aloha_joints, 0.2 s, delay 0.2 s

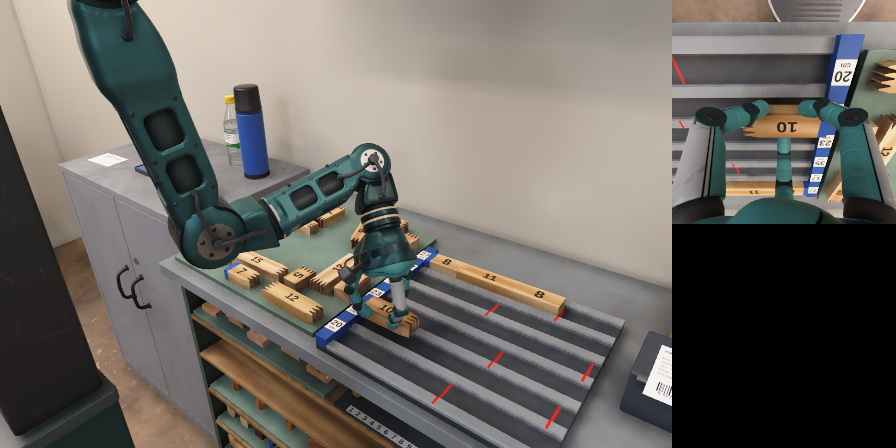R joints 18 4 100 -41 -107 -90, 348 -161 65, 0 0 -100, 49 87 0, 44, tips 0 -29 151, 24 14 151, -29 17 152. Torso joints 833. Base. Camera -181 -561 579, 64 61 -46, 67 -74 -5
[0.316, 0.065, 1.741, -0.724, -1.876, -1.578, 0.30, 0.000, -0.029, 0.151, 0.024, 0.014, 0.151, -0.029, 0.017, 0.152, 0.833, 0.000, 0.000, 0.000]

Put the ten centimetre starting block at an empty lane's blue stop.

[0.320, 0.058, 1.705, -0.715, -1.834, -1.558, 0.20, 0.000, -0.025, 0.149, 0.018, 0.010, 0.148, -0.017, 0.010, 0.148, 0.833, 0.000, 0.000, 0.000]
